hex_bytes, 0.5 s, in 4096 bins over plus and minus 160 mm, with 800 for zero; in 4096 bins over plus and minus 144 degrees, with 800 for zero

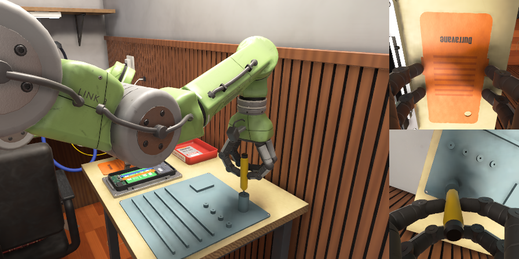R 118 313 572, 0 100 0, -83 0 56, 11, tips 18 -14 131, 18 13 131, -18 6 130, -18 -6 130. L -210 384 803, 0 100 0, -51 0 86, 79, tips 18 47 146, 18 -48 146, -18 -48 147, -18 48 146. Base. Camera 1218, 0 34 94, 100 0 0

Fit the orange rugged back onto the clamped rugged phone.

800800800800800800D347FF76B8268068B48358008BB82D80074582D7FA7FF80280080080091F8007717F88008B27F28008B57F280074D7F2800800800
